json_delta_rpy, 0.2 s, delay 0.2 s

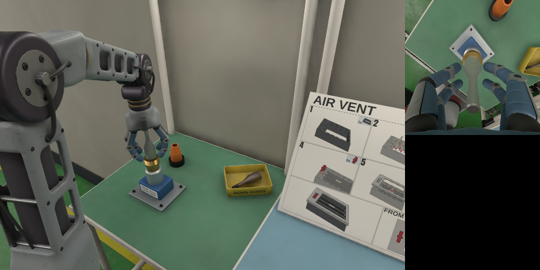R 698 168 180, 0 0 -100, 76 -65 0, 40, tips 19 -28 146, 18 28 146, -18 28 146, -18 -28 147. Camera 241 -374 684, 66 50 -55, 57 -82 -6

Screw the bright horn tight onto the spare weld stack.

{"arm": {"position": {"x": 8.1, "y": 0.9, "z": -0.2}, "rotation": {"roll": 0.2, "pitch": 0.0, "yaw": 25.7}}}
